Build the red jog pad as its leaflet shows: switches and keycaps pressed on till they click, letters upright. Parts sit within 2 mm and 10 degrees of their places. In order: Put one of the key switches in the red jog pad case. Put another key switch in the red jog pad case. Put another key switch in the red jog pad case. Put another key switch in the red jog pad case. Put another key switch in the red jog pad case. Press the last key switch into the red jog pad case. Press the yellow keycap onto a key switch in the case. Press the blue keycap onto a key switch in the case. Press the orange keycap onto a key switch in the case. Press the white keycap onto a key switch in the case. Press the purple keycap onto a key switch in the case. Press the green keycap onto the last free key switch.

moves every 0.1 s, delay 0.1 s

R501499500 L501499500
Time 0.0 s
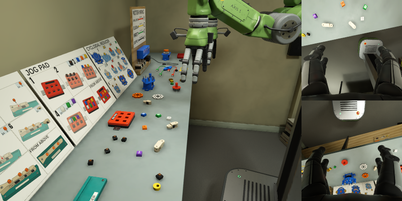C524 R570562514500600500460500409126t518426647i518574647m482574647r482426647e642522531 L540556431500600500541500591126t518574647i518426647m482426647r482574647e611521443

hold
hold
hold
R502500501
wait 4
R501499502 L501500502500501500500t500499500i500501500m500501500r500499500
R502499511500502500500 L495506506500505500500t500494500i500506500m500506500r500494500
R503499524500504500500 L487513512500512500500t500488500i500512500m500512500r500488500
R504500541500508500500e503499505 L476520519500524500500t500489500i500512500m500512500r500488500e480515501
R504500556500512500500 L469526523500534501500t500491500i500511500m500511500r500489500
R506501565500515500500 L466527524500539501500t500494500i500511500m500511500r500489500e474511504
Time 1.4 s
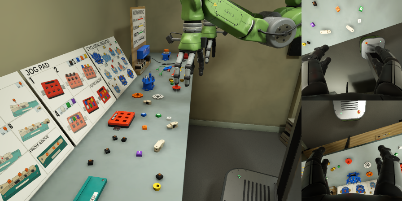C524 R571562523500600500454500411126t518426647i518574647m482574647r482426647e644522533 L534561436501600500556500583111t518563647i518437647m482437647r482563647e606525444

R506499567500518500500 L467525523500541501500t500495500i500511500m500511500r500489500
R508499568501520500500e499504514 L469524522500542501500t500495500i500511500m500511500r500489500e486505503
R509500567501521500500 L470523521501542502500t500493500i500511498m500511498r500489498
R511500567501522500500 L470522522501541501500t500492500i500511494m500511494r500489494
R514500567501523500500 L469522523500541501500t500492500i500512489m500512489r500488489
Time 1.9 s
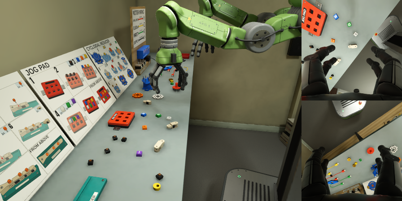C524 R573562557500600499429499430126t518426647i518574647m482574647r482426647e645523541 L517575447501600500597499525086t518554647i518453647m482453647r482547647e592528446

R519500566501524500500 L468524526500541502500t500491498i500513486m500513486r500487486
R525499564501524500500 L467526527501541502500t500491494i500511489m500511489r500489489
R531499561501524499500 L468525528501537502500t500491491i500510494m500510494r500490494
R535500558501525499500 L471523526500531502500t500491488i500509498m500509498r500491498
R540500555501524499500e507495515 L478518521500522502500t500489489i500506500m500506500r500494500
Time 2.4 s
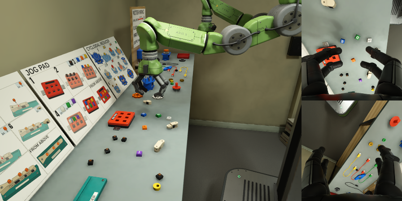C524 R584562590499600498406499465126t518426647i518574647m482574647r482426647e644524549 L500588460501600500590499456053t518540642i518471631m482471631r482529631e576531451

R545499553501523500500 L485512514500513502500t500490493i500504500m500504500r500496500
R548499549501522500500 L493505507500506502500t500492497i500502500m500502500
R550500546501521499500 L499501502t500492499
R550499545501519499500 Lt500500499i500504499m500504499r500496499
R549500543501517499500 Lt500498497i500509496m500509496r500491496
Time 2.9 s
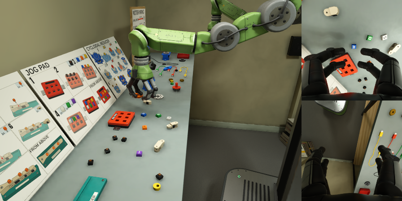C524 R606562617499600499400499505126t518426647i518574647m482574647r482426647e649523558 L493594467500600499578500437032t518525631i518478631m482478631r482522631e569528455

R544499539501514499500 Lt500500499i500501500m500501500r500499500
R537500533501511499500 Lt500496501i500497501m500497501r500502501
R527499524501507500500 Li500495502m500495502r500505502
R518499516501504500500 Lt500498501
R510499507501502499500
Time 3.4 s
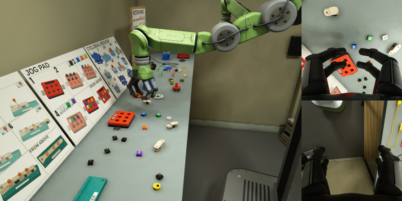C524 R626563636499600499404499528126t518426647i518574647m482574647r482426647e652522567 L493594467500600500578500437027t518522631i518479630m482479630r482520631e569529454

hold
hold
Le497507500
Le497507500
Re499499501 Le498506500
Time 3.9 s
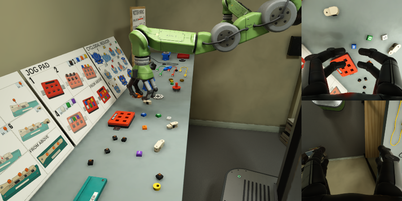C524 R628562638500600500404500529126t518426647i518574647m482574647r482426647e653522568 L493594467500600500578500437027t518522631i518478631m482478631r482522631e569529455

hold
hold
hold
B503506504
B508517510
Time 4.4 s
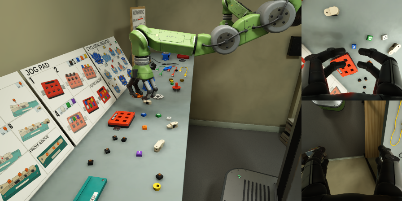C524 R628562638500600500404500529126t518426647i518574647m482574647r482426647e653522568 L493594467500600500578500437027t518522631i518478631m482478631r482522631e569531454

B515530517
L497503495501500499500 B520541524
B524550530
B526556533
B527559534
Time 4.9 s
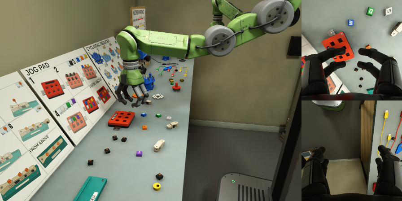C524 R604563624500600500403500523126t518426647i518574647m482574647r482426647e633522555 L481593444500600499582500443027t518522631i518478631m482478631r482522631e557531436

B527560535
B526557533
B524550530
B520542525
B515532519
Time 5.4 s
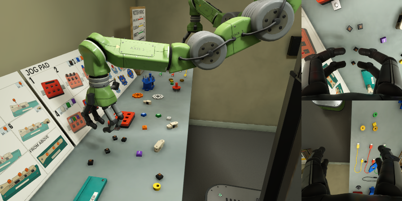C524 R564562593500600500401500511126t518426647i518574647m482574647r482426647e602522530 L463594400500600500588500453027t518522631i518478631m482478631r482522631e541531403

B509519512
hold
hold
hold
hold
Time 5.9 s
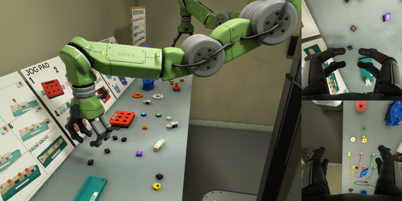C524 R552562583500600500400500507126t518426647i518574647m482574647r482426647e592522521 L459594386500600500590500456027t518522631i518478631m482478631r482522631e536531391

hold
hold
hold
hold
L502498501
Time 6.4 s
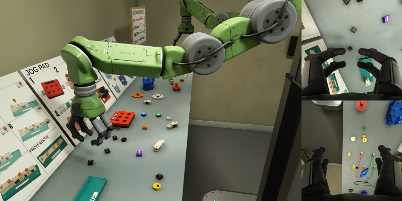C524 R552562583500600500400500507126t518426647i518574647m482574647r482426647e592522521 L458594386500600500590500456027t518522631i518478631m482478631r482522631e536531391

hold
hold
L503500502500495500500
L507502506500489500500
L512504510500479500500
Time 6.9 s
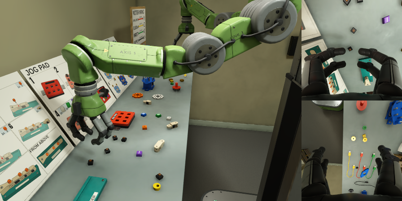C524 R553563584500600500400500507126t518426647i518574647m482574647r482426647e592522521 L459594387500600500591500458027t518522631i518478631m482478631r482522631e536531392

L515506513500469500500
L516509514500462500500
L515512513500460500500
L513515509500463500500
L509516507500468501500
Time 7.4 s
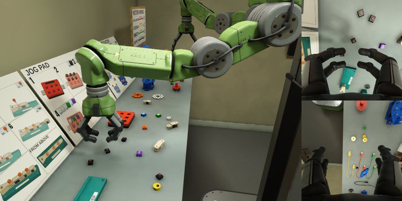C524 R553562583500600500400500507126t518426647i518574647m482574647r482426647e592522521 L466598393500600499599500512027t518522631i518478631m482478631r482522631e543534395

L506515504500475501500
L504512502501483500500
L503507500501491500500
hold
hold
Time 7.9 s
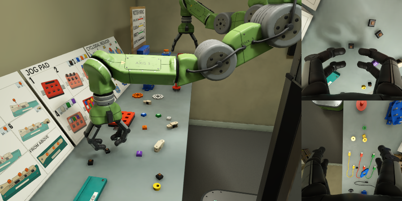C524 R553562583500600500400500507126t518426647i518574647m482574647r482426647e592522521 L468604396500600500587500549027t518522631i518478631m482478631r482522631e545536395

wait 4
L501499499
hold
hold
L500506498
L499512498
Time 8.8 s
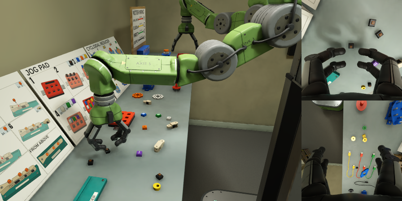C524 R553562583500600500400500507126t518426647i518574647m482574647r482426647e592522521 L468605396500600500587500549027t518522631i518478631m482478631r482522631e546536395

L500515498
L501512499
L501506499
L501502500
hold
